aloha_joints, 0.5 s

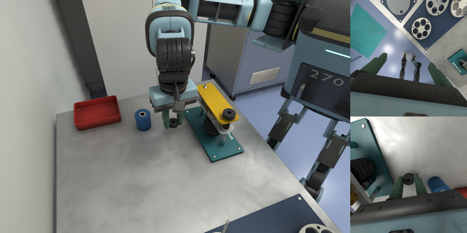R joints 131 59 -99 104 -84 89 -16, 505 -327 39, 0 0 -100, 87 -49 0, 28. L joints 151 30 -95 95 -63 98 -114, 483 130 216, 0 0 -100, 0 -100 0, 110. Torso joints 363. Base. Camera 837 -53 491, -55 -44 -71, -63 77 1
[2.635, 0.528, -1.660, 1.658, -1.092, 1.713, -1.998, 1.00, 2.291, 1.030, -1.725, 1.817, -1.472, 1.558, -0.276, 0.26, 0.363, 0.000, 0.000, 0.000]

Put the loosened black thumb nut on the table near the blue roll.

[2.635, 0.527, -1.660, 1.656, -1.092, 1.713, -1.999, 1.00, 2.241, 1.030, -1.737, 1.816, -1.506, 1.511, -0.269, 0.00, 0.363, 0.000, 0.000, 0.000]
